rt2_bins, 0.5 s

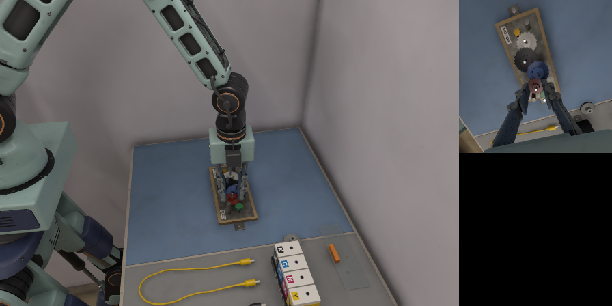R 477 29 881, 0 0 -100, 100 -1 0, 30. Camera 411 -572 1515, 8 76 -64, 99 -12 -2

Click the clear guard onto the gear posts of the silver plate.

0 143 116 165 128 128 128 200
